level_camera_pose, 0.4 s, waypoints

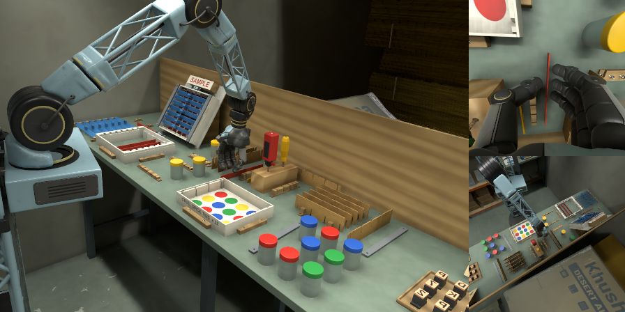R 29 613 1447, -7 99 9, -63 -11 76, 15, tips 0 -20 176, 30 18 178, 0 18 178, -30 18 179. Base. Camera 672, 2 37 93, 100 -6 0
R507653612493599509437489576015t500500500i500500500m500500500r500500500 B500500500

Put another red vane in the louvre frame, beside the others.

R506658612493599509437489576015t500499500
